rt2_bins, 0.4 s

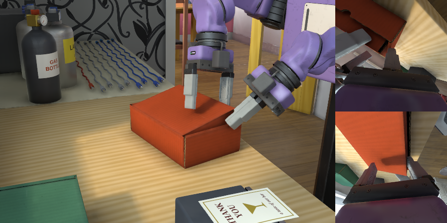R 542 -2 834, 22 24 -95, -98 5 -21, 85. L 528 67 813, 66 -32 -68, 1 91 -41, 0. Base. Camera 1050 608 1119, -51 -78 -36, -84 55 0

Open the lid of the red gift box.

0 132 128 144 127 139 130 27 128 128 128 128 128 128 255 128 128 128
